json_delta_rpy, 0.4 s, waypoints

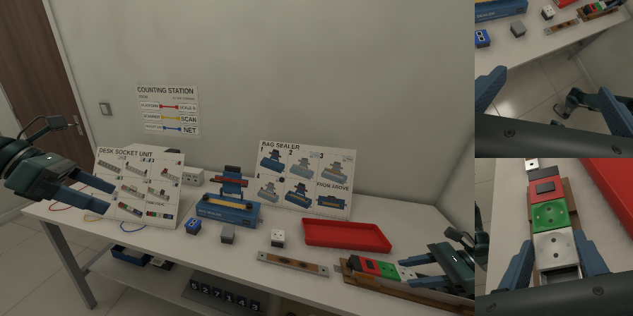R 425 -515 57, 31 72 -62, 92 -38 2, 48. L 454 226 342, 15 -74 -66, -89 -40 24, 110. Base. Camera 120 -7 565, 91 -8 -41, -9 -100 0

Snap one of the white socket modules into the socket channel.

{"right": {"position": {"x": -0.8, "y": 1.1, "z": -3.4}, "rotation": {"roll": -0.8, "pitch": 0.7, "yaw": 0.1}, "grip": 0.38}, "left": {"position": {"x": 1.2, "y": -1.1, "z": -0.2}, "rotation": {"roll": 0.1, "pitch": 0.1, "yaw": 0.0}}, "base": {"forward": 0.4, "left": 0.2, "turn_left": 0.0}}
